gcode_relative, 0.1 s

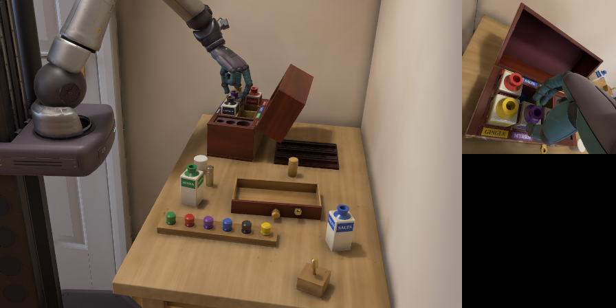R 470 307 149, 2 1 -100, 87 -49 1, 38, tips 15 21 124, 24 74 126, 7 74 126, -10 40 66, -21 40 59. Base. Camera 443 -1122 667, 1 89 -45, 100 0 3

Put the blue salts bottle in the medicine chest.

G91 G1 X1.7 Y-14.1 Z9.6 A0.0 B0.0 C0.0 S48.8
